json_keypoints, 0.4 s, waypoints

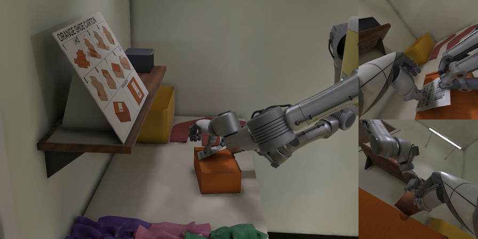R 505 -176 131, 96 9 -27, 27 3 96, 0, tips 18 45 133, 25 57 135, 4 54 135, -11 47 60. L 590 -190 129, 19 -32 -93, -47 80 -38, 52, tips 13 -17 134, 25 -85 135, 6 -84 135, -11 -85 131. Base. Camera 673 1338 803, 0 -94 -35, -100 -1 1
{"right": {"points": [389.9, -186.9, 163.6, 502.2, -176.1, 121.6, 507.5, -175.5, 140.8], "thumb": [17.7, 44.7, 133.2], "index": [24.6, 56.7, 134.6], "middle": [4.2, 53.8, 134.5], "ring": [-10.7, 46.8, 60.3]}, "left": {"points": [566.6, -151.6, 240.0, 573.0, -161.7, 115.3, 606.7, -219.0, 142.3], "thumb": [13.0, -16.6, 133.7], "index": [24.7, -85.0, 135.3], "middle": [6.4, -84.2, 134.8], "ring": [-11.0, -85.1, 131.1]}, "base": [0.0, 0.0, 0.000]}

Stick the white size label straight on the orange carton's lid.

{"right": {"points": [390.2, -186.5, 163.8, 502.5, -175.7, 121.8, 507.9, -175.2, 141.0], "thumb": [8.7, 69.7, 122.2], "index": [22.4, 43.8, 129.0], "middle": [5.0, 42.6, 127.8], "ring": [-10.7, 46.1, 60.7]}, "left": {"points": [567.0, -152.4, 223.7, 573.6, -162.5, 99.0, 607.5, -219.9, 126.3], "thumb": [12.9, -16.7, 133.7], "index": [24.6, -84.8, 135.3], "ring": [-11.0, -84.7, 131.2]}}
